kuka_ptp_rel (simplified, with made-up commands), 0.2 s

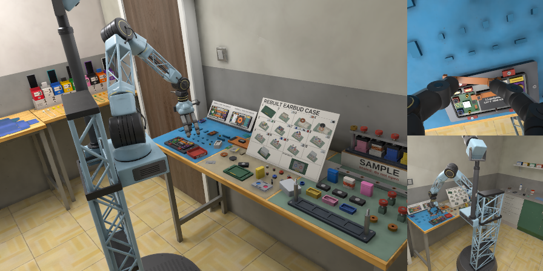R joints -77 41 -39 113 41 40 105, 477 440 90, 1 2 -100, -6 -100 -2, 43, tips 0 -35 176, 30 106 170, 0 31 178, -30 106 170. Torso joints 555. Camera -138 -1312 851, 34 85 -41, 90 -42 -12

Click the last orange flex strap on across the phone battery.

PTP_REL {A1 -0.70, A2 -3.96, A3 2.62, A4 6.78, A5 -1.56, A6 -4.94, A7 -7.90}
GRIP(27.8)
